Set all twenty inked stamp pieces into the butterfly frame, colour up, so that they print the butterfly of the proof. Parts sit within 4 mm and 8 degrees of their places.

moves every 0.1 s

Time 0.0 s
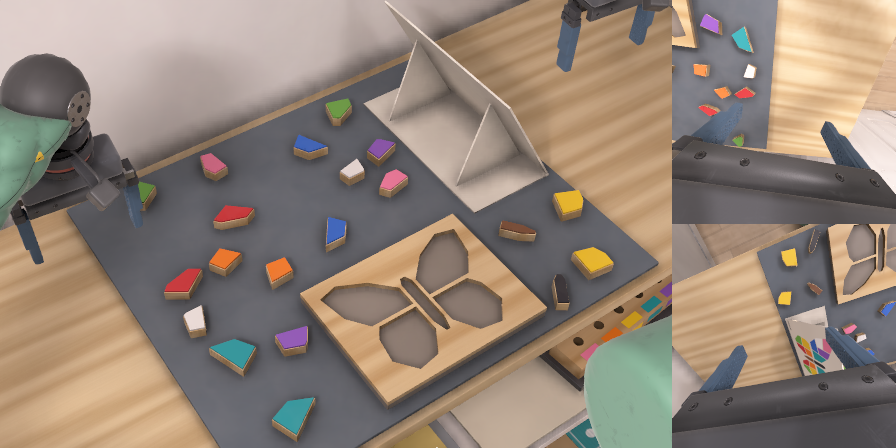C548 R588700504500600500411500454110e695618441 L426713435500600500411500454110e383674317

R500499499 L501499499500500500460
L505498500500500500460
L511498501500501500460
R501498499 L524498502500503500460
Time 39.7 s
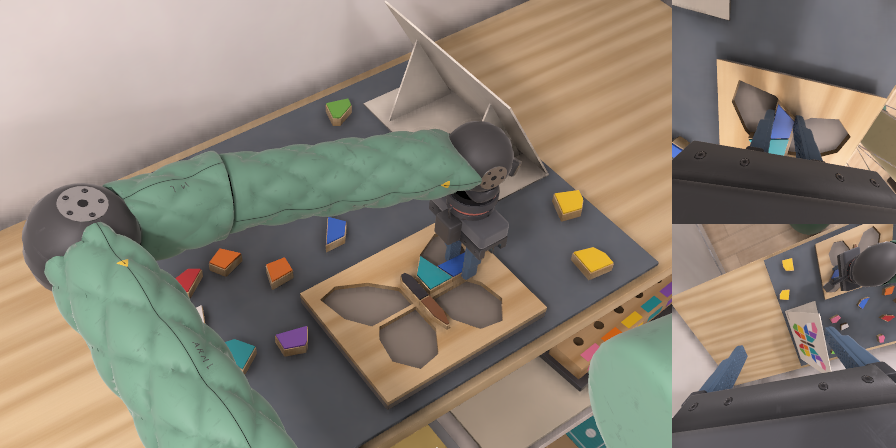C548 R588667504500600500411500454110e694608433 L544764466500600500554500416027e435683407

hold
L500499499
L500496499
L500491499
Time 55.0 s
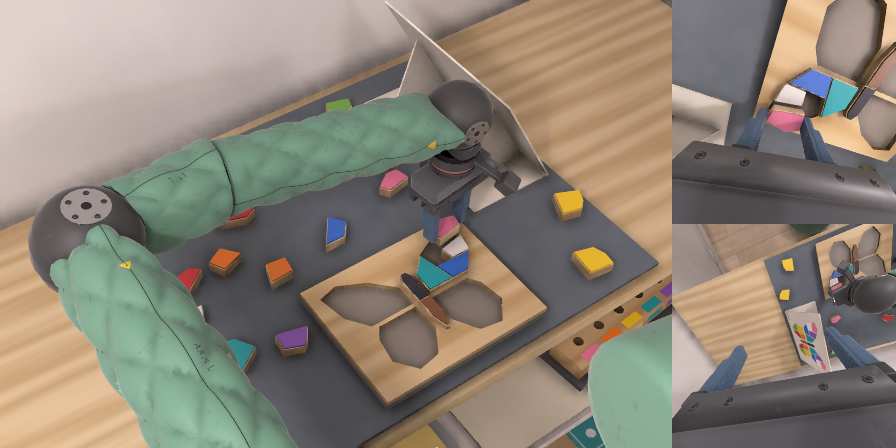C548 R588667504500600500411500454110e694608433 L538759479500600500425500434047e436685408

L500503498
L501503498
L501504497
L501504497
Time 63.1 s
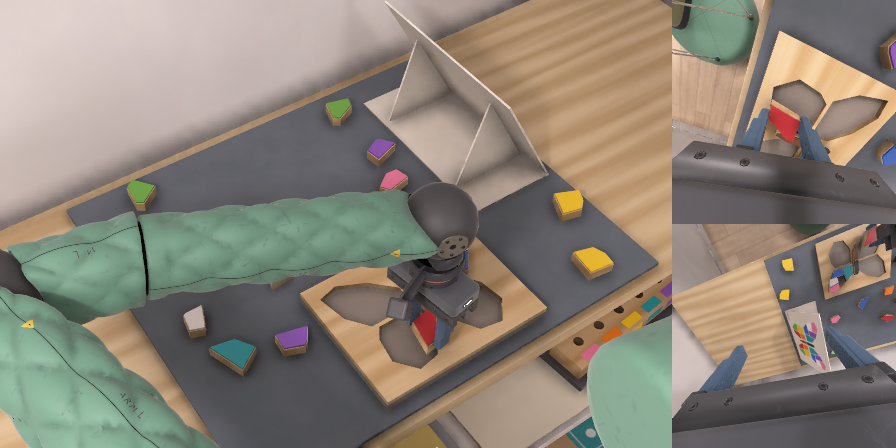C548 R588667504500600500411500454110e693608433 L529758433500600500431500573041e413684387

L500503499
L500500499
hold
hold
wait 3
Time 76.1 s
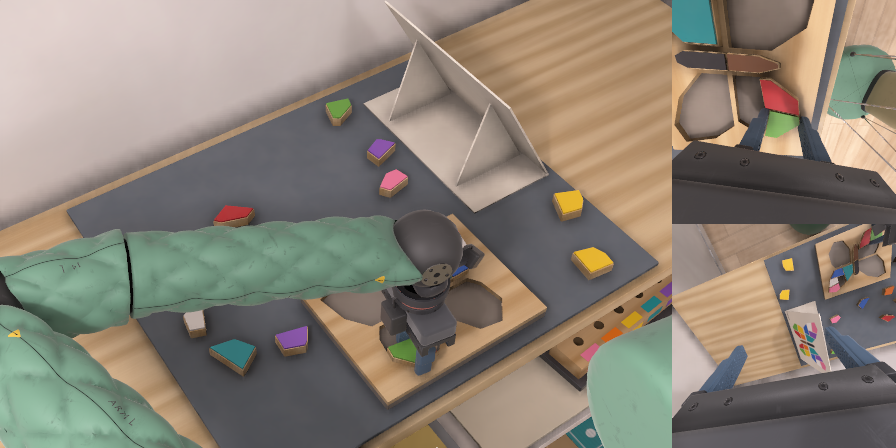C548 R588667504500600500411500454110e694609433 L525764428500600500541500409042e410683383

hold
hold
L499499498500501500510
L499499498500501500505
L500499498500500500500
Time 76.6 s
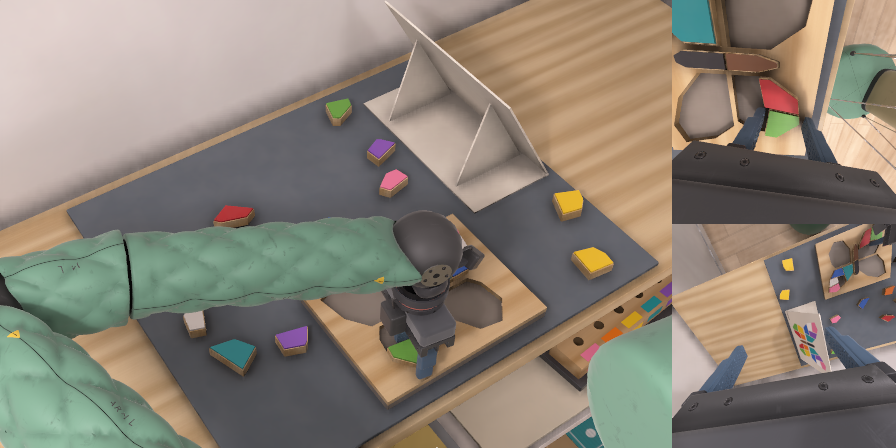C548 R588667504500600500411500454110e694609433 L524764428500600500540500408052e410683383

L500499499
hold
hold
L500496499
L500492499
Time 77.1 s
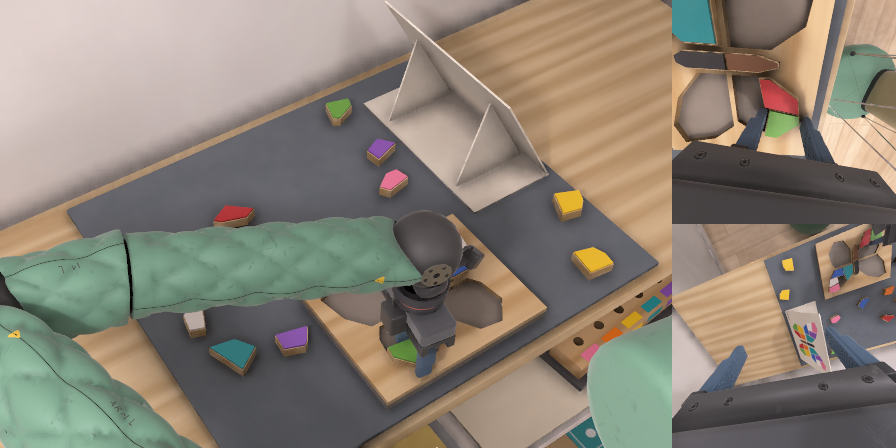C548 R588667504500600500411500454110e694609433 L525764428500600500541500409047e410683383

L497487499500499500500
L492482499500497500500e496490493
L480482499500493500521e487491482
L464486499500487500500e477495468
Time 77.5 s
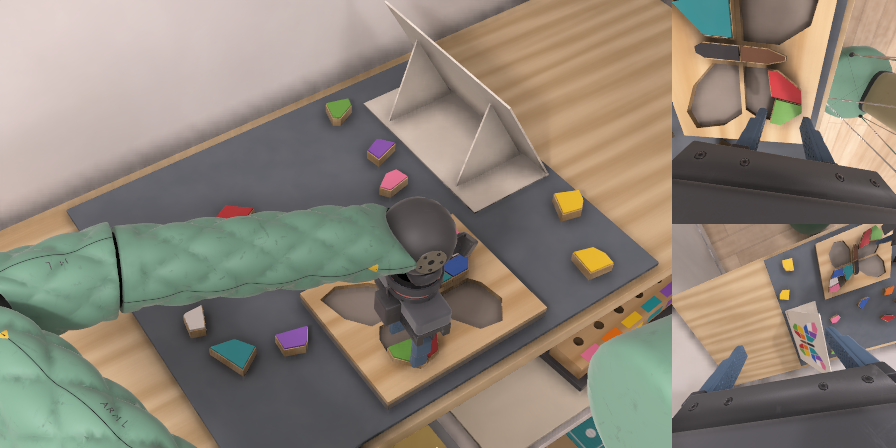C548 R588667504500600500411500454110e694608433 L521758428500600500545500411047e407679379

L446492499500481500500e471499455
L434496500500477500500e468502446
L429498501500475500500e469506443
L427499501500474500500e473506443
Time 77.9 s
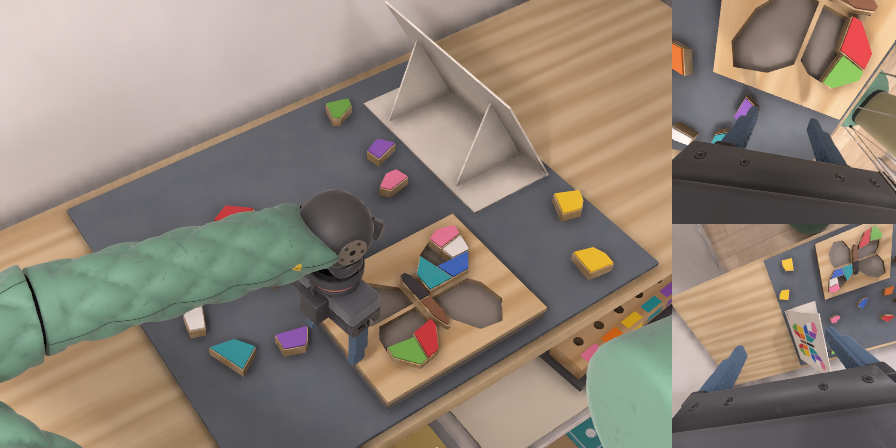C548 R588667504500600500411500454110e694608433 L495756429500600500570499429068e394679357

L431501500500475501500e478505448
L435503500500477501500e483506454
L446505501500481501500e487507464
L463508500500488500500e494508480
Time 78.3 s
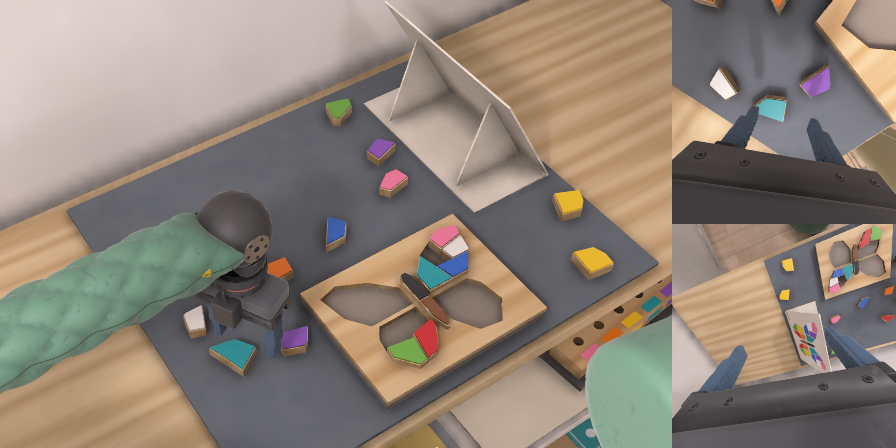C548 R588667504500600500411500454110e694609433 L468758430500600500590500456068e386681336

L481509499500494500500
L493507499
L499504500501499501500
hold
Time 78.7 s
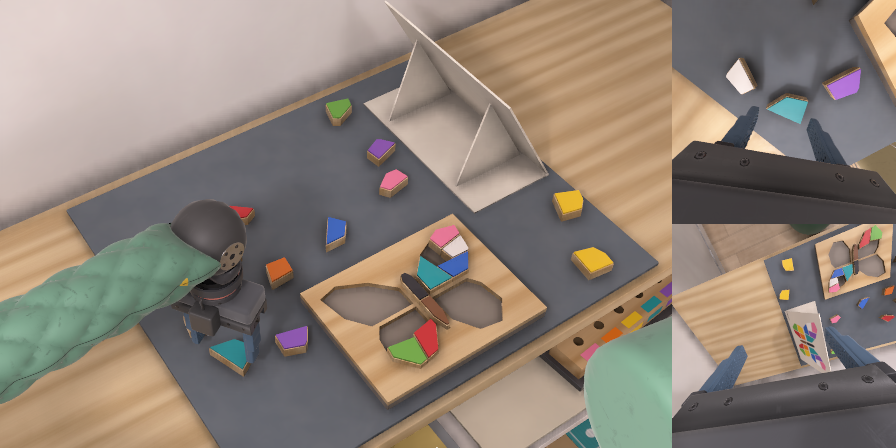C548 R588667504500600500411500454110e694609433 L463761430500600500592500461068e385683333

hold
hold
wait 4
L501504499
L502510499
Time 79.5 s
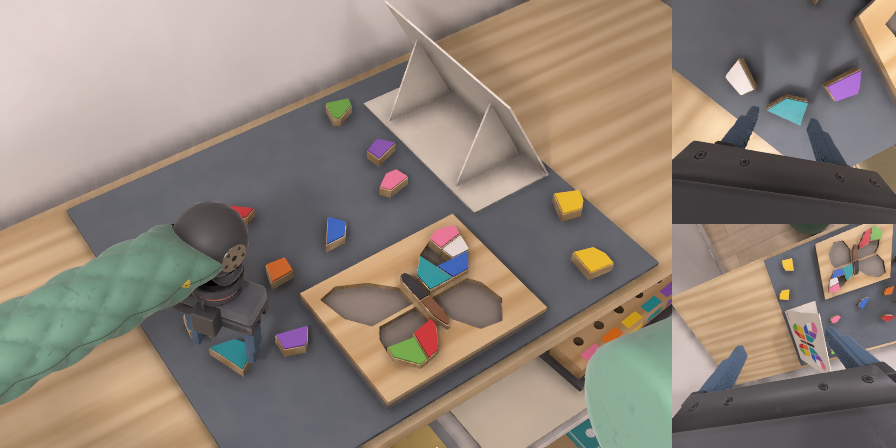C548 R588667504500600500411500454110e694609433 L463762430500600500592500461068e385683333

L501512499
L500510499
L500507499
L500503499500500500487
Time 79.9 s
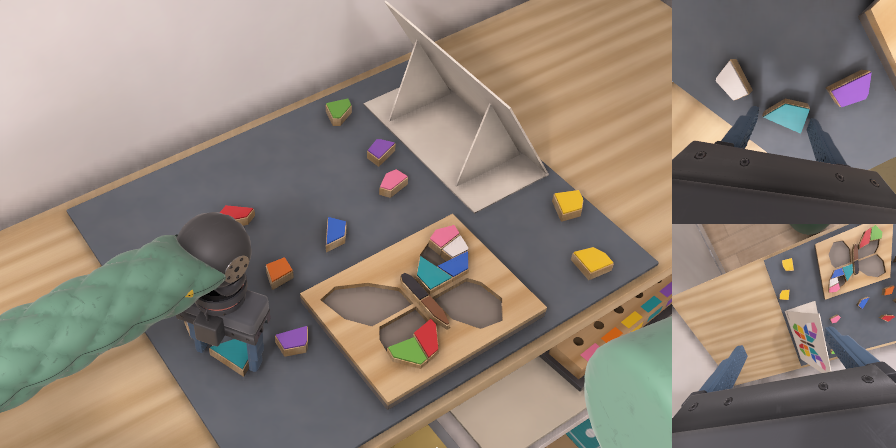C548 R588667504500600500411500454110e694609433 L464767430500600500592500461068e385686334

hold
L500499499
hold
L500499499500500500496
hold
L500498499
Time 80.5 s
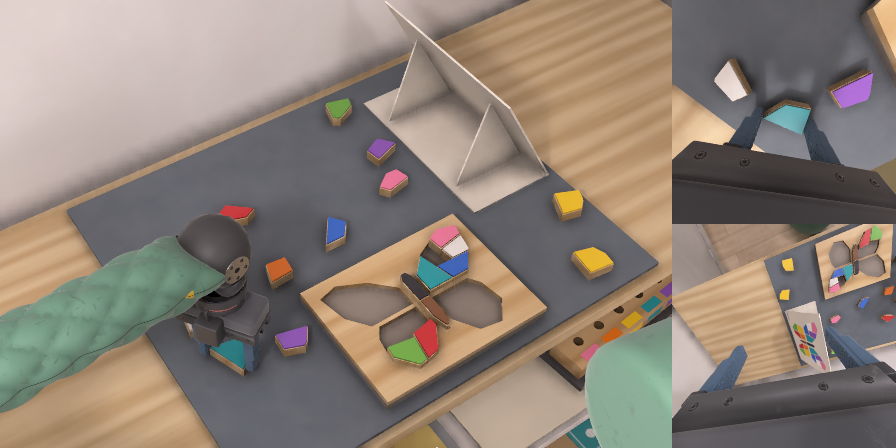C548 R588667504500600500411500454110e694609433 L464767430500600500592500461058e385686334

L500491499
L501483499
L504474501500501500500e502488505
L509470503500503500500e503486509
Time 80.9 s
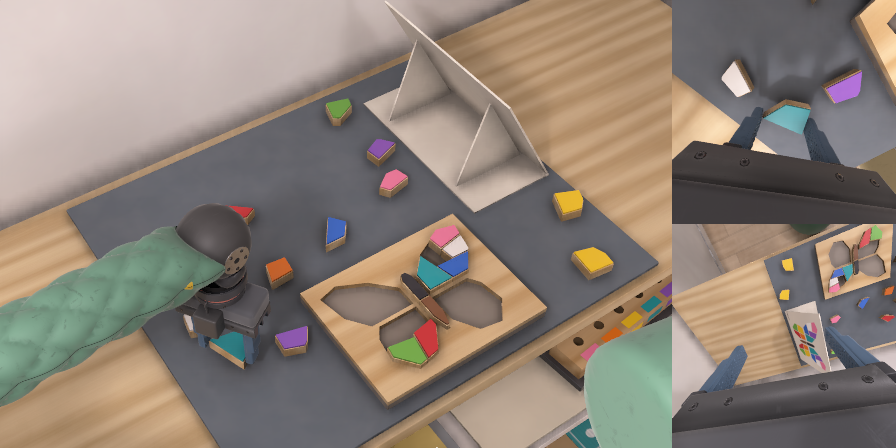C548 R588667504500600500411500454110e694609433 L464761430500600500592500461058e385683334

L523474509500507500500e507488523
L536484515500512500500e512493538
L549492521500516500500e519495553
L555496524500518500500e524499560
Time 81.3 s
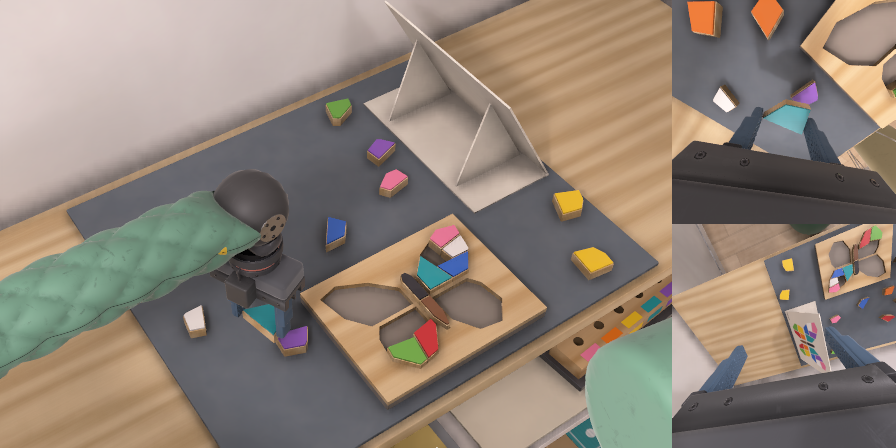C548 R588667504500600500411500454110e694609433 L478754436500600500585500447058e390678348

L560499525500519500500e528500563
L560499524500519500500e532500562
L557499523500519499500e533502557
L554498522501518499500e532504551
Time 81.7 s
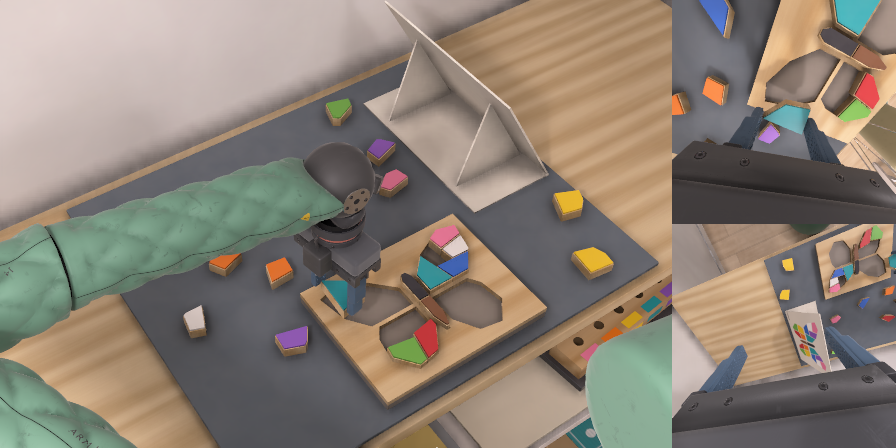C548 R588667504500600500411500454110e694609433 L502754447500600499567500426058e403677373

L542500517501514499500e529505541
L529504511501510500500
L514507506
L504508501
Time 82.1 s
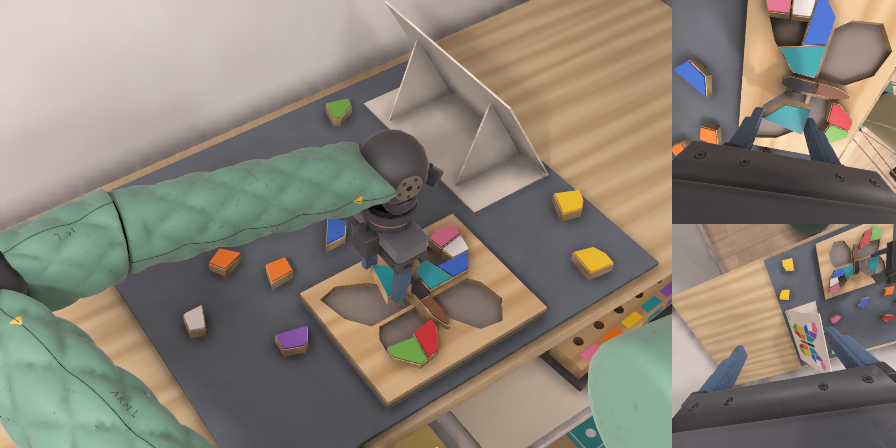C548 R588667504500600500411500454110e693608433 L516756452500600500555500417058e412678385

L500508498
L500506498
hold
hold
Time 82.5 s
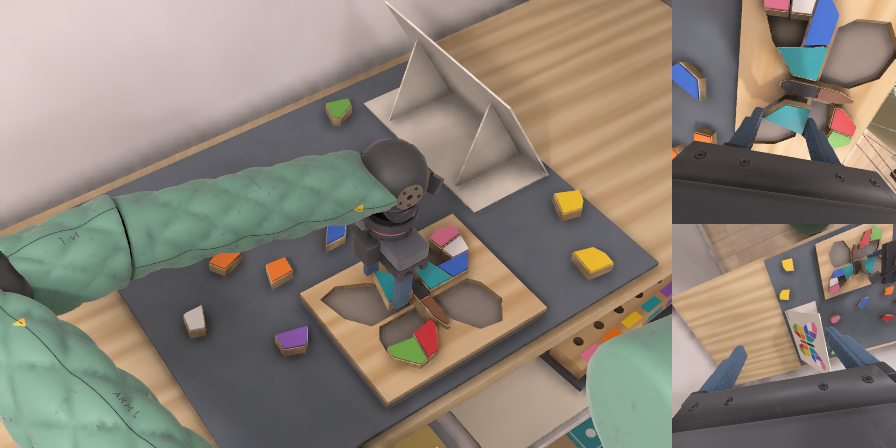C548 R588667504500600500411500454110e694608433 L516759452500600500555500417058e412680385

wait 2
L499499499
hold
L499499499
L499499499500501500500
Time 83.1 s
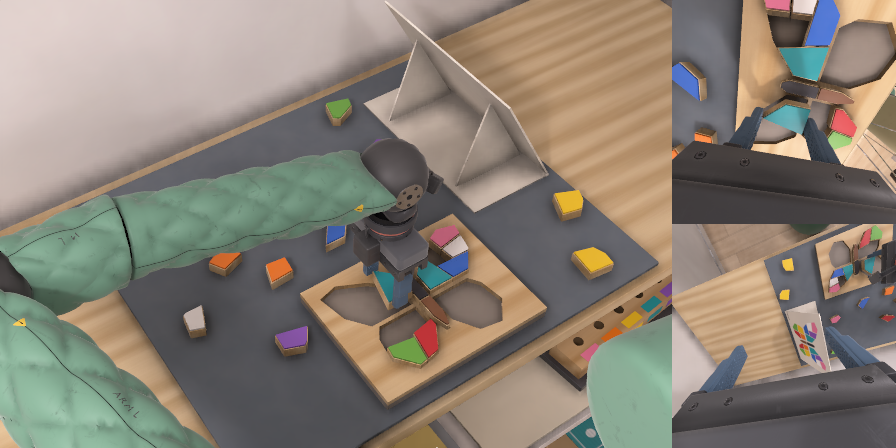C548 R588667504500600500411500454110e694608433 L516759453500600500555500417058e412680385

hold
hold
hold
L499499498
L499500498
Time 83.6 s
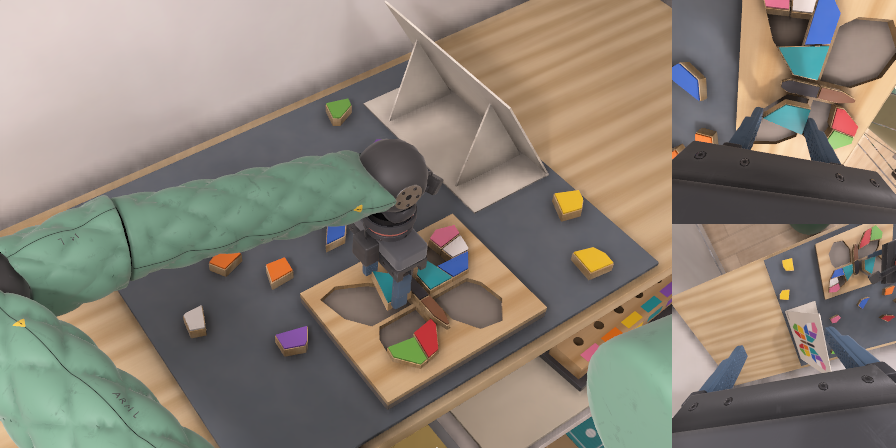C548 R588667504500600500411500454110e694608433 L516759452500600500555500416058e412681385

L500501498
L500502498
L500503499
L500504499
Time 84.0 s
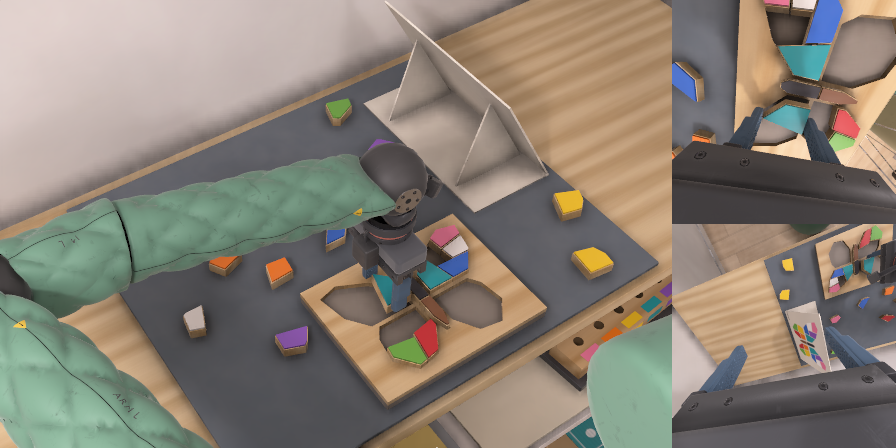C548 R588667504500600500411500454110e694608433 L516761452500600500555500416058e412681385

L500504499
L500504498
L500504498
L501504499
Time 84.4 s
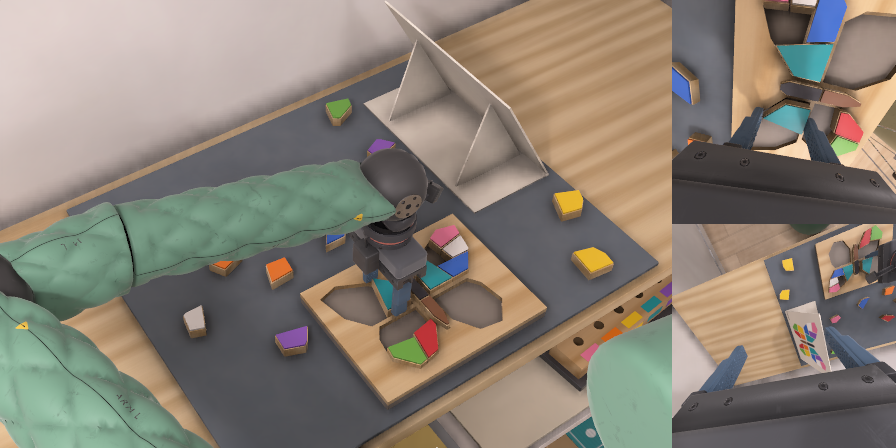C548 R588667504500600500411500454110e694608433 L516763452500600500555500416058e412683386

L501503499
L502502499
hold
L501499499
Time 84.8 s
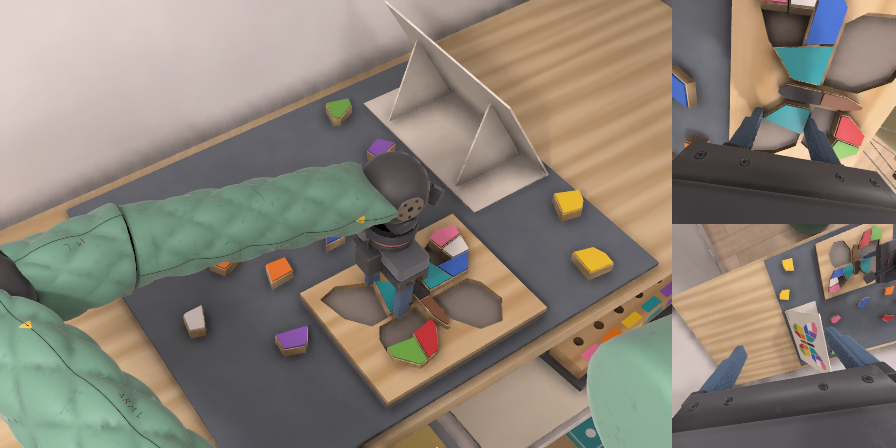C548 R588667504500600500411500454110e694608433 L517764452500600500555500416058e412684386

hold
hold
L500499498500500500510
L500499498500500500505
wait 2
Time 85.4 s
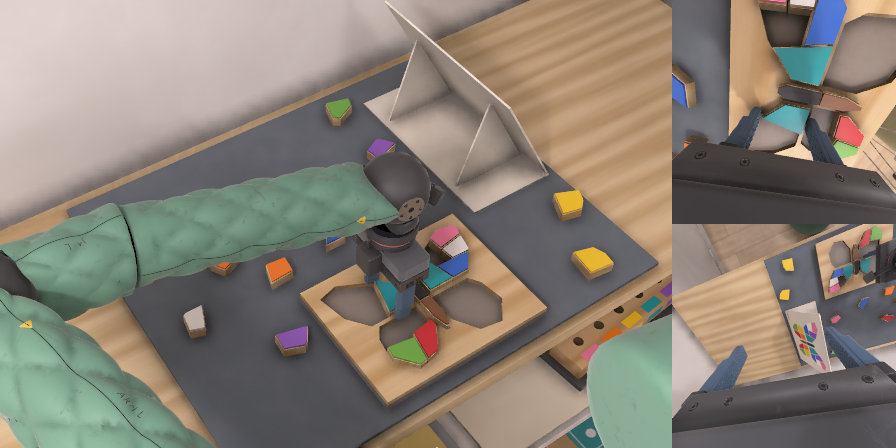C548 R588667504500600500411500454110e694608433 L517764452500600500555500416063e413684386

L499498499
L499494499
L499489500
L498484502500497500500
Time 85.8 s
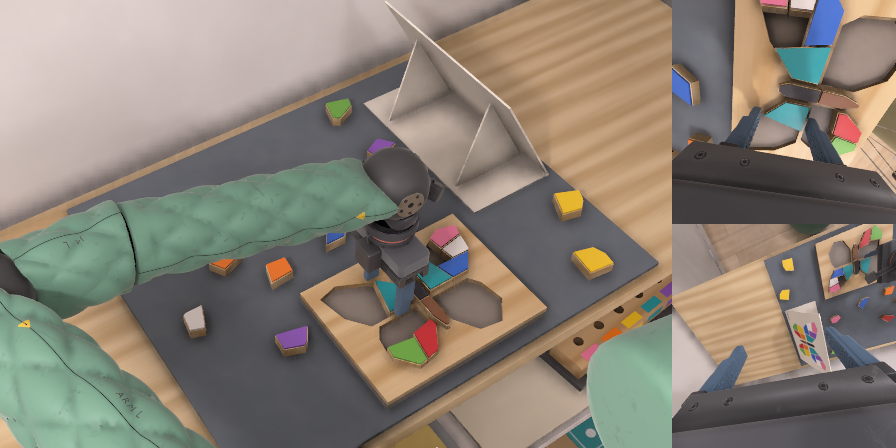C548 R588667504500600500411500454110e694608433 L517762453500600500555500416063e412683386

L496481506500493500475
L489484517500484500500e501493501
L482489529500475500500e504496504
L477494538500467500500e505500506
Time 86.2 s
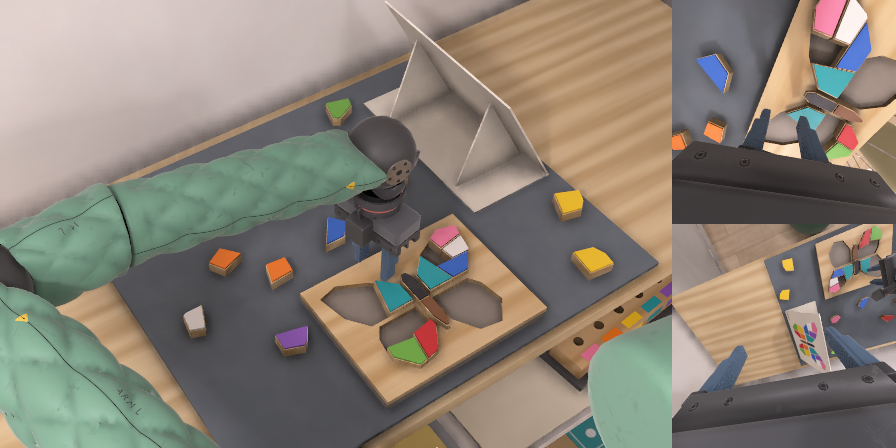C548 R588667504500600500411500454110e694608433 L511756462500600499576500435038e413679386

L474498544500462500500e506505508
L474501543501462500500e508505510
L476504538501466500500
L483507527501475500500
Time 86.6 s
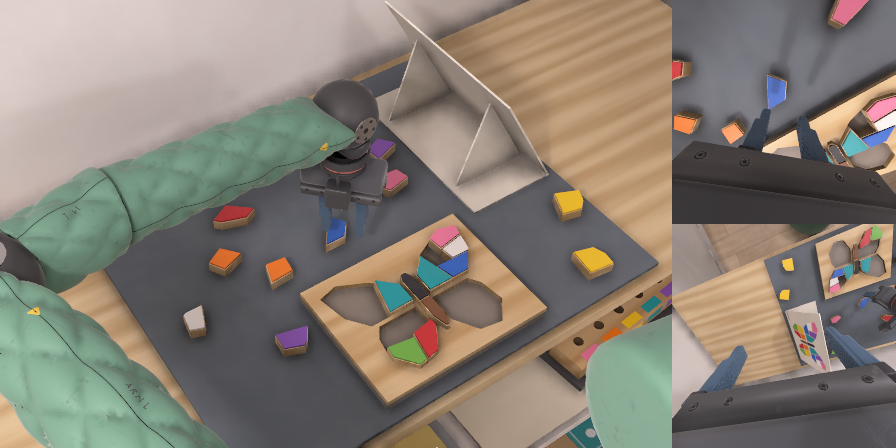C548 R588667504500600500411500454110e694609433 L501758479500600499598500480038e415680389

L489508517501484500500
L495508508501492500500
L498505502
hold
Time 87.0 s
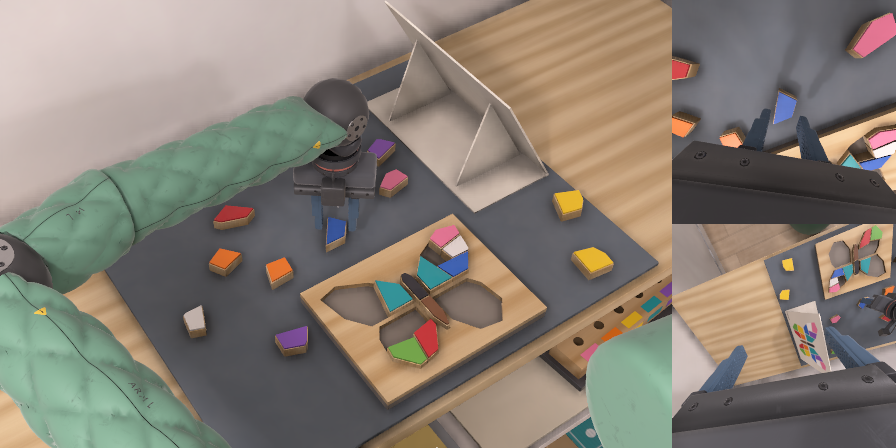C548 R588667504500600500411500454110e694609433 L499761483500600500600500491038e416682390

L500500498
hold
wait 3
L500498498
hold
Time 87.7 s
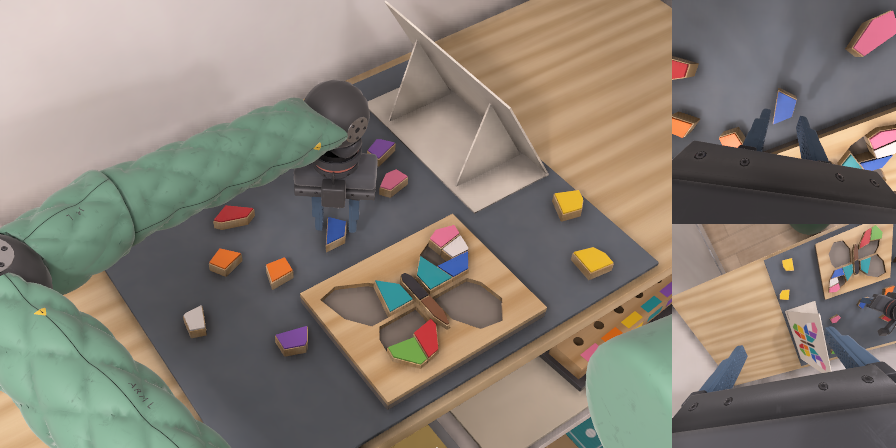C548 R588667504500600500411500454110e694609433 L499761482500600500600500491038e416682390

hold
L500498499
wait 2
L500505499
L499510500
L499513499
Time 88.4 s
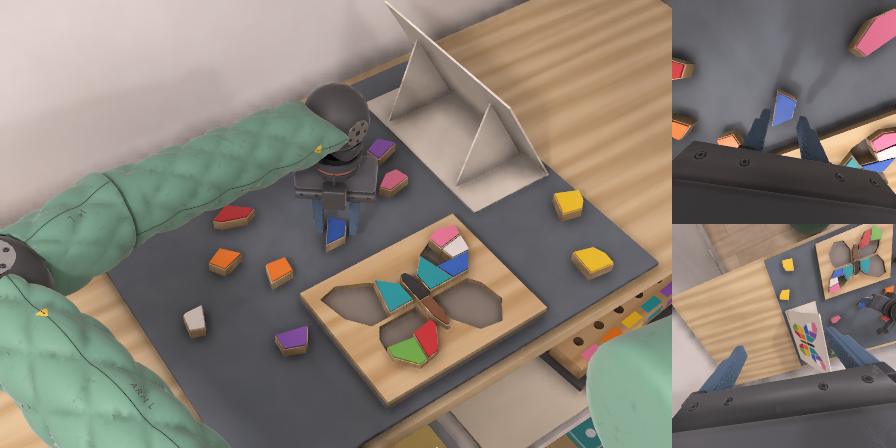C548 R588667504500600500411500454110e694609433 L500763483500600500600500491038e416684390

L499510499
L500507499
L500502499500500500487
hold
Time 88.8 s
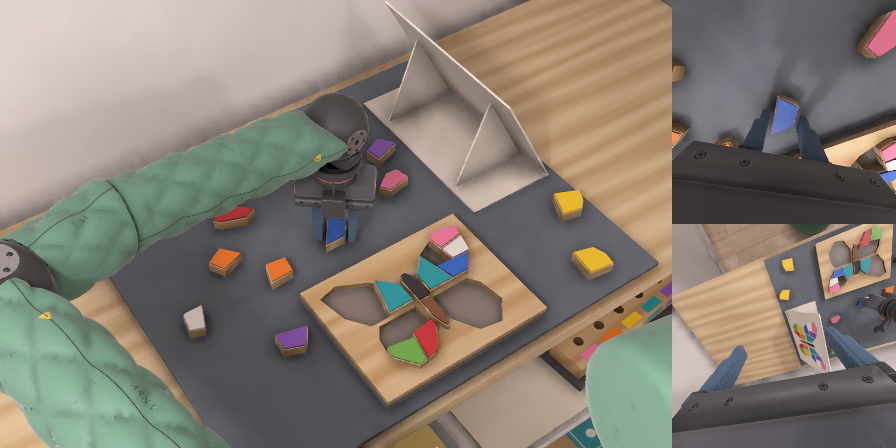C548 R588667504500600500411500454110e694609433 L499767483500600500600500491032e416686391

L500499499
hold
L500498499
L500491498500500500496
L500482498
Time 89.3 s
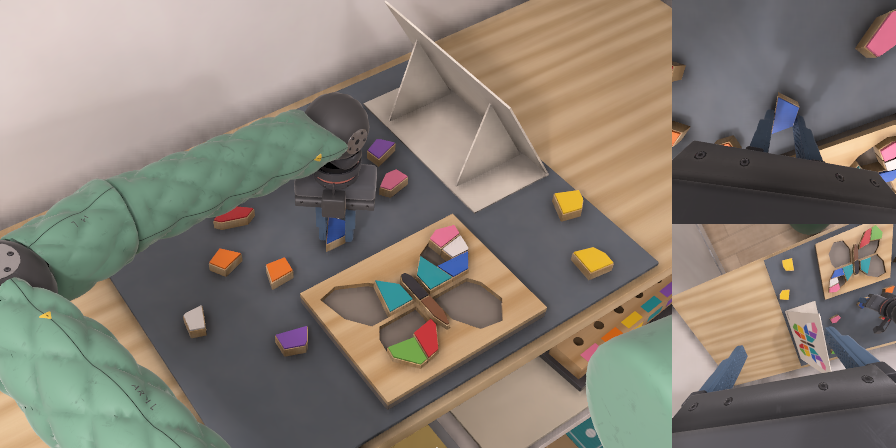C548 R588667504500600500411500454110e694609433 L499766483500600500600500491027e416685391

L501473493500503500500
L503470485500509500500
L508474468500521500500e492487489
L513482450500533500500
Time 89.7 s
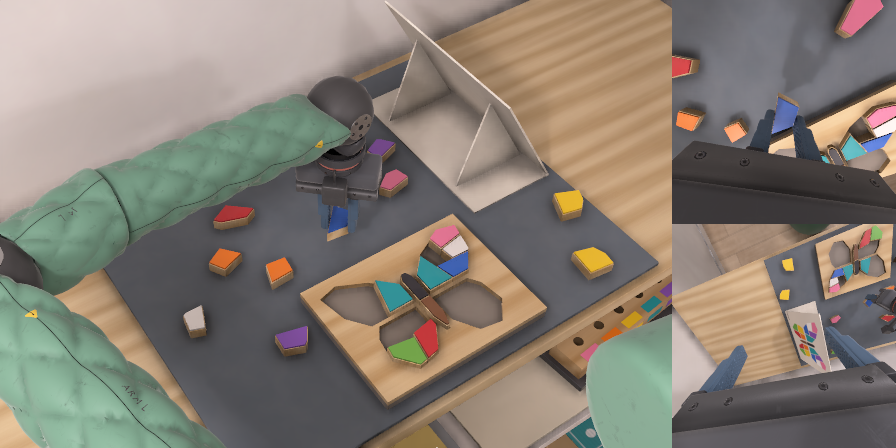C548 R588667504500600500411500454110e694609433 L501756476500600500597500476027e414679387

L517491434500543500500
L518497430499546500500
L516502439499540500500e488504485
L512505456499529500500e492505491
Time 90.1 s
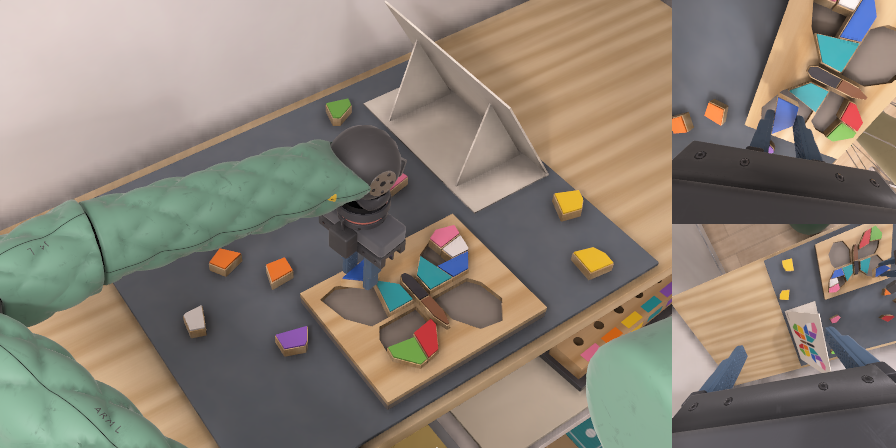C548 R588667504500600500411500454110e694609433 L507754453500600500571501429027e407678378

L506508476499516500500e498506498
L503510490
L501508497
L500505499
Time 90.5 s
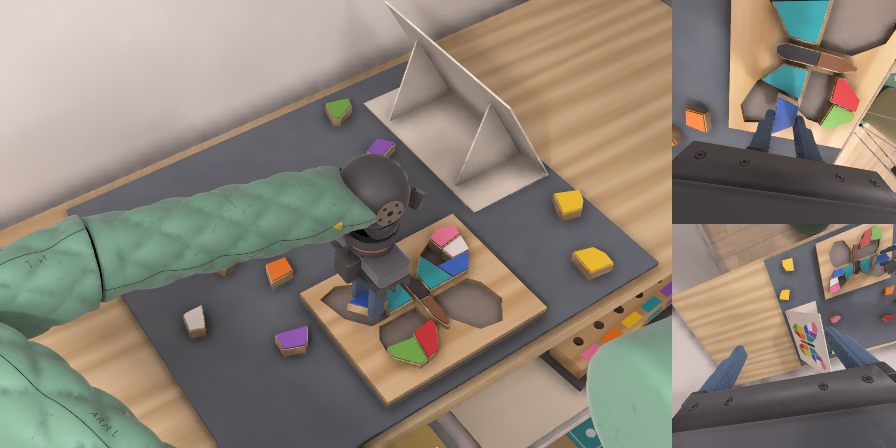C548 R588667504500600500411500454110e694609433 L510758444500600499555500417027e406680377

L499502499
hold
hold
hold
L500499499
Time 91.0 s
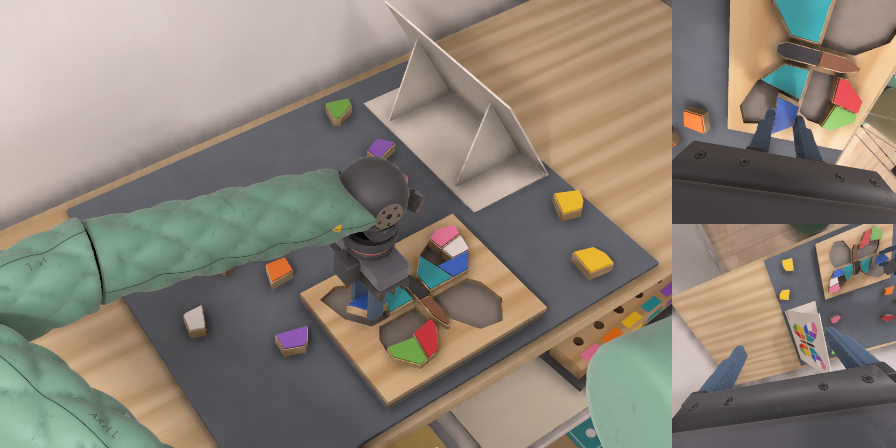C548 R588667504500600500411500454110e694609433 L510759444500600500555500417027e406680377

L500501499
L500502498
L500503498
L500503499
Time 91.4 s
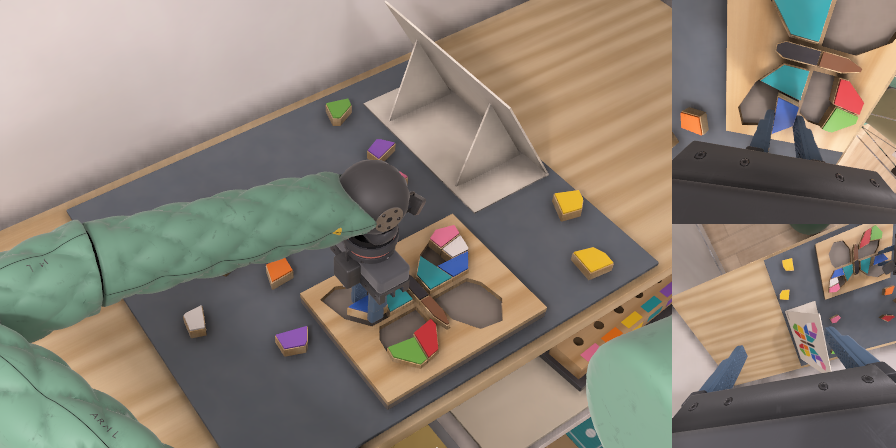C548 R588667504500600500411500454110e694609433 L510760444500600500555500417027e406681377

L501504499
L501504499
L501504499
L500504499
